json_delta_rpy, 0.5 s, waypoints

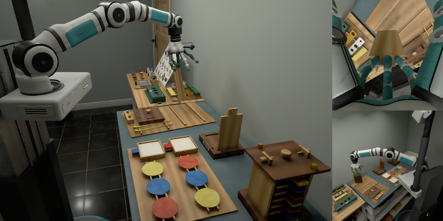R 557 562 276, 7 0 -100, -97 -21 -7, 89, tips 0 -122 126, 111 -36 130, 16 19 148, 7 -10 127, -25 -11 148. Base. Camera 543 -783 647, -4 90 -44, 100 4 -1

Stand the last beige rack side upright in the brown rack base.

{"arm": {"position": {"x": 38.6, "y": -42.9, "z": 2.9}, "rotation": {"roll": 1.4, "pitch": 0.0, "yaw": -32.5}, "grip": 0.47, "thumb": {"thumb_x": 0.0, "thumb_y": -1.6, "thumb_z": -1.8}, "index": {"index_x": 0.7, "index_y": -0.3, "index_z": -0.7}, "middle": {"middle_x": -12.5, "middle_y": -11.5, "middle_z": -8.0}, "ring": {"ring_x": -1.5, "ring_y": 1.8, "ring_z": 2.8}, "little": {"little_x": 15.7, "little_y": 9.0, "little_z": -7.9}}, "base": {"forward": 0.0, "left": 0.2, "turn_left": 0.0}}
